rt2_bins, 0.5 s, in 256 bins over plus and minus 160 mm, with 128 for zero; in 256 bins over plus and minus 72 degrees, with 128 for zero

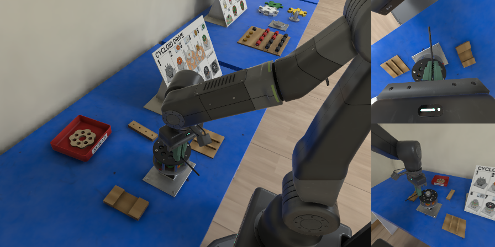R 403 6 157, 0 0 -100, 40 92 0, 3. Base. Camera 220 444 736, 27 -67 -69, -89 -45 9

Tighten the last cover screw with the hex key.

0 127 126 128 128 128 163 254 128 128 128
